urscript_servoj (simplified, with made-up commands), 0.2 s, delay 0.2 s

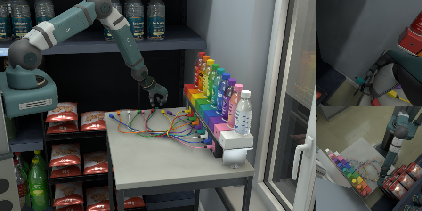R joints -10 59 95 -12 29, 674 137 21, 4 31 -95, 97 -23 -4, 12, tips 16 28 124, 15 67 125, 6 43 74. Torso joints 733. Base. Camera -174 -1384 752, 45 80 -39, 87 -48 1
servoj([-0.1721, 1.0254, 1.6585, -0.2152, 0.5138])
rq_move(222)
set_thumb([0.016, 0.028, 0.124])
set_index([0.015, 0.067, 0.125])
set_middle([0.006, 0.043, 0.074])
set_torso([0.733])
set_base([0.000, 0.000, 0.0000])

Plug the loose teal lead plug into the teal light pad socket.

servoj([-0.1768, 1.0784, 1.6251, -0.2355, 0.5119])
rq_move(223)
set_index([0.015, 0.066, 0.125])
set_middle([0.006, 0.043, 0.075])
set_base([0.000, 0.000, -0.0006])
